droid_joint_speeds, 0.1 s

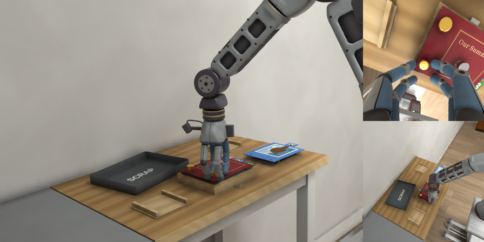R joints -19 18 116 0 45 82, 737 150 56, 0 0 -100, 46 -89 0, 29, tips 18 -22 146, 18 23 146, -18 22 147, -18 -22 146. Torso joints 374. Base. Camera -68 998 492, 72 -65 -24, -68 -73 -6

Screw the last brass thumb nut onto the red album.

[0.05, 0.04, -0.08, 0.00, 0.04, -2.30, 0.77, 0.000, 0.000, 0.000, 0.000, 0.000, 0.000, 0.000, 0.000, 0.000, 0.000, 0.000, 0.000, 0.000, 0.000, 0.000, 0.00]
